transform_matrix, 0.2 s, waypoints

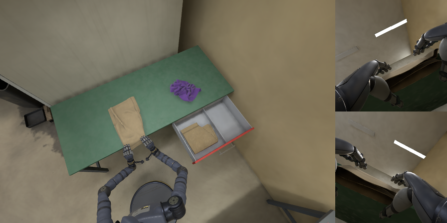R 629 -137 804, 91 37 17, -18 -2 98, 93, tips 15 -7 125, 21 100 126, 4 101 125, -12 101 122, -28 100 105. L 614 -10 797, 98 -15 17, 17 2 -99, 93, tips 15 8 124, 21 -100 125, 4 -101 125, -13 -101 122, -27 -99 105. Base. Camera 273 -229 2183, 35 -15 -92, -36 -93 1
right matrix: -0.366 -0.177 0.914 0.629 0.930 -0.022 0.368 -0.137 -0.045 0.984 0.172 0.804; gripper: 0.093; thumb: 0.015 -0.007 0.125; index: 0.021 0.100 0.126; middle: 0.004 0.101 0.125; ring: -0.012 0.101 0.122; little: -0.028 0.100 0.105
left matrix: -0.141 0.170 0.975 0.614 -0.989 0.022 -0.147 -0.010 -0.046 -0.985 0.165 0.797; gripper: 0.093; thumb: 0.015 0.008 0.124; index: 0.021 -0.100 0.125; middle: 0.004 -0.101 0.125; ring: -0.013 -0.101 0.122; little: -0.027 -0.099 0.105
base: 0.000 0.000 0.000

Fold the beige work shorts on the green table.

right matrix: -0.366 -0.177 0.914 0.628 0.930 -0.022 0.368 -0.137 -0.045 0.984 0.173 0.810; gripper: 0.085; thumb: 0.015 -0.001 0.126; index: 0.021 0.097 0.126; middle: 0.004 0.098 0.125; ring: -0.012 0.098 0.122; little: -0.028 0.099 0.105
left matrix: -0.141 0.170 0.975 0.613 -0.989 0.022 -0.147 -0.010 -0.046 -0.985 0.165 0.805; gripper: 0.086; thumb: 0.015 0.002 0.125; index: 0.021 -0.096 0.126; middle: 0.004 -0.098 0.125; ring: -0.013 -0.098 0.122; little: -0.027 -0.098 0.105
